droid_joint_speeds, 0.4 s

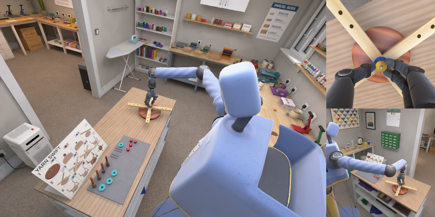R joints 88 51 -101 84 -78 0 39, 822 -463 113, 0 0 -100, 10 100 -1, 19, tips 0 -22 176, 15 21 178, -15 17 177. Torso joints 844. Base. Camera 89 475 1093, 40 -65 -65, -78 -61 13

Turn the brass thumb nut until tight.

[-0.14, 0.02, 0.21, -0.01, -0.08, -0.09, 1.79, 0.97, 0.000, 0.000, 0.000, 0.000, 0.000, 0.000, 0.000, 0.000, 0.000, 0.008, 0.000, 0.000, 0.000]
